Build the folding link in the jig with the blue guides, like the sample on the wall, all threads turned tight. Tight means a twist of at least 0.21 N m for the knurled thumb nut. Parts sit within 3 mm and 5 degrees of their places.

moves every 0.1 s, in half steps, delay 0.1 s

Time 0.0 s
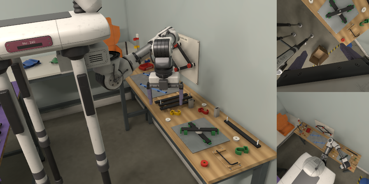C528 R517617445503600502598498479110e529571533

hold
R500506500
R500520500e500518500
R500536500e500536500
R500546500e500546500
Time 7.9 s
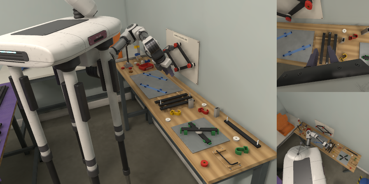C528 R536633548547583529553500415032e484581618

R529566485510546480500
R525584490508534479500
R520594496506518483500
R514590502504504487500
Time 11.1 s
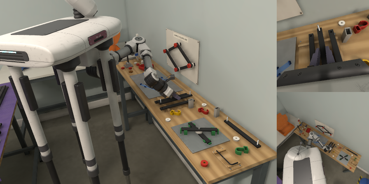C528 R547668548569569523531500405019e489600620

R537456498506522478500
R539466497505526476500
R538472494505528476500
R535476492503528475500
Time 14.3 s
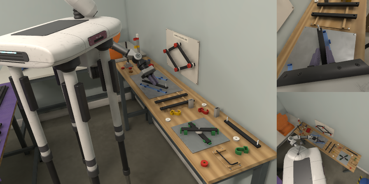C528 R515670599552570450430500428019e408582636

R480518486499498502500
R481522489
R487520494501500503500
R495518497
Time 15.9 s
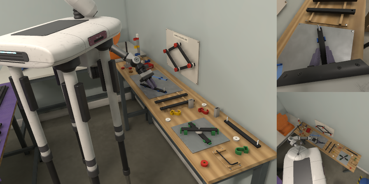C528 R512676596551570450431499428022e407584637

hold
hold
hold
R500488500
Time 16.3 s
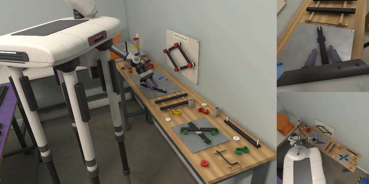C528 R512676596551571451431499428042e408583636

R500468500
R500458500
R501460498
R501472498e484498497
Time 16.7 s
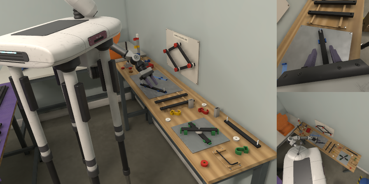C528 R512670596551571451431499428042e405579634

Re488506501
R500498500
hold
hold
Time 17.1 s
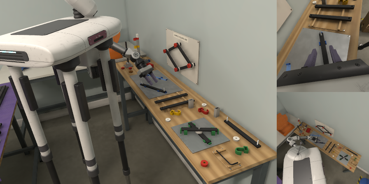C528 R512667596551571451431499428042e404580634

Re492514503
Re480536508
Re472550511
Re472558511
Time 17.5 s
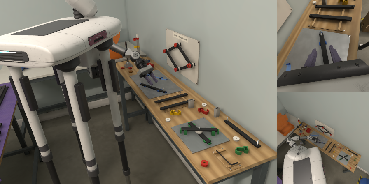C528 R512667596551571451431499428042e401586636

R498498499e471566508
Re472572507
R499500502e475580506
Re476584504
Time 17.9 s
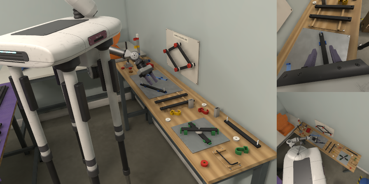C528 R512667596551571451431499428042e395601637

R499500502e480580499
Re492548498
hold
hold
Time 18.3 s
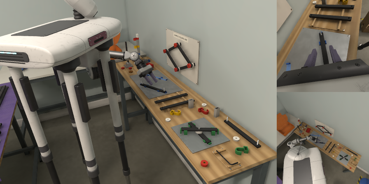C528 R512667596551571451431499428042e393612637

hold
hold
R509486486498496499500
R520470468498492499500
R535472441500486500500
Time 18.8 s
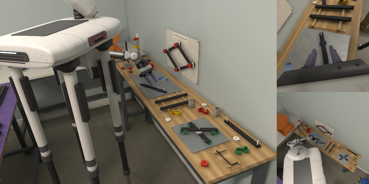C528 R513665594552570451432499427042e394609638

R547484421500482500500
R549492417498480499500
R544496423498482499500e595416506
R540498426498484499500e591464509
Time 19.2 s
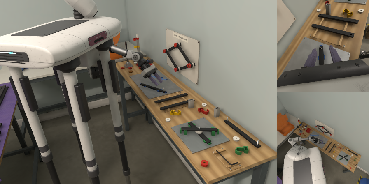C528 R522662579558570458442499418042e413589640

R544498423498484499500e591522517
R546496422499482497500
R553494419499478497500
R555494413499476497500
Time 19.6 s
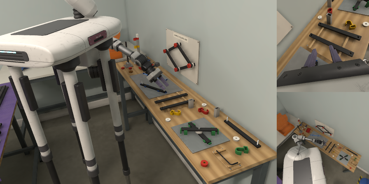C528 R532661562563569465452500412042e434601643

R556494407499478497500
R556494407499478497500e660552459
R556496407498476499500e658534445
R556496407498476499500
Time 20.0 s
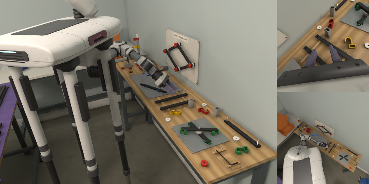C528 R544660543569568476467500405042e467613636

R554496406499478497500
R554496406499478497500
R554496406498478499500
R554496406500480500500e602502385
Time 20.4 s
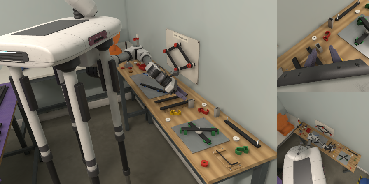C528 R556659523573567488484499401042e495617616

R554496406501480498500e590498379
R554496406501478498500e577496377
R552496405499478497500
R552494405499478497500
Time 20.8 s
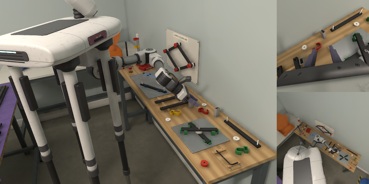C528 R567658502575566500500500400042e512617589

R554496406501480498500
R553496408501480498500
R553496408499480497500
R554498406498480499500
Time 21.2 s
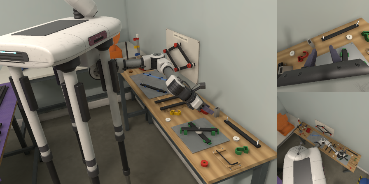C528 R579657482575565512516500401042e519617562

R553510408500480500500
R552522410501482498500
R545534420501488498500
R538542434500492500500
